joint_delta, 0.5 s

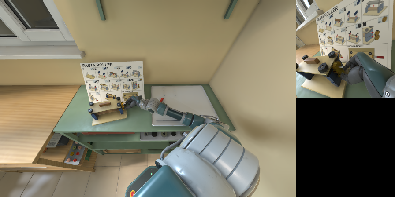R joints -5 47 -15 111 35 -26 77, 524 -187 52, 38 75 -55, 89 -45 0, 3, tips 15 34 125, 16 59 125, 6 44 74, -10 40 66, -22 39 60. Torso joints 723. Base. Head -39 50. Camera 108 -58 620, 50 -40 -77, -63 -78 -1

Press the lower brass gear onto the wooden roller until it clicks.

R484528504504527524498498t502516495i502489496m500500496r500500496l501501496 B500501504
